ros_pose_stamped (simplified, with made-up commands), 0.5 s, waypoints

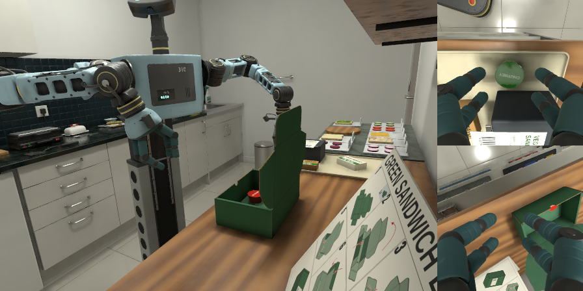R 390 -232 1052, 14 38 -91, 0 92 39, 32, tips 19 -24 131, 19 24 131, -19 24 131, -19 -24 131. L 293 434 932, 0 0 -100, -27 96 0, 60, tips 19 38 131, 19 -38 131, -19 -38 131, -19 38 131. Base. Camera 969 -563 1247, -72 65 -25, 68 73 -6
right_pose: {position: {x: 0.3901, y: -0.2317, z: 1.0523}, orientation: {x: 0.016, y: 0.978, z: 0.197, w: 0.071}}
right_gripper: {position: 0.0322}
right_thumb: {thumb_x: 0.0188, thumb_y: -0.0241, thumb_z: 0.1311}
right_index: {index_x: 0.0186, index_y: 0.0243, index_z: 0.1312}
right_middle: {middle_x: -0.0186, middle_y: 0.0239, middle_z: 0.1310}
right_ring: {ring_x: -0.0186, ring_y: -0.0240, ring_z: 0.1314}
left_pose: {position: {x: 0.2928, y: 0.4339, z: 0.9316}, orientation: {x: 0.137, y: -0.991, z: -0.001, w: 0.000}}
left_gripper: {position: 0.0602}
left_thumb: {thumb_x: 0.0185, thumb_y: 0.0383, thumb_z: 0.1311}
left_index: {index_x: 0.0186, index_y: -0.0381, index_z: 0.1312}
left_middle: {middle_x: -0.0186, middle_y: -0.0382, middle_z: 0.1310}
left_ring: {ring_x: -0.0186, ring_y: 0.0378, ring_z: 0.1313}
base: {forward: 0.0000, left: 0.0000, turn_left: 0.000}

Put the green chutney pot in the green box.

right_pose: {position: {x: 0.3899, y: -0.2317, z: 1.0524}, orientation: {x: 0.016, y: 0.978, z: 0.197, w: 0.071}}
right_gripper: {position: 0.0320}
right_index: {index_x: 0.0186, index_y: 0.0237, index_z: 0.1320}
right_middle: {middle_x: -0.0186, middle_y: 0.0244, middle_z: 0.1311}
right_ring: {ring_x: -0.0186, ring_y: -0.0239, ring_z: 0.1315}
left_pose: {position: {x: 0.2975, y: 0.4345, z: 0.8957}, orientation: {x: 0.137, y: -0.991, z: -0.001, w: 0.001}}
left_gripper: {position: 0.0427}
left_thumb: {thumb_x: 0.0185, thumb_y: 0.0288, thumb_z: 0.1311}
left_index: {index_x: 0.0186, index_y: -0.0290, index_z: 0.1313}
left_middle: {middle_x: -0.0186, middle_y: -0.0292, middle_z: 0.1311}
left_ring: {ring_x: -0.0186, ring_y: 0.0287, ring_z: 0.1313}
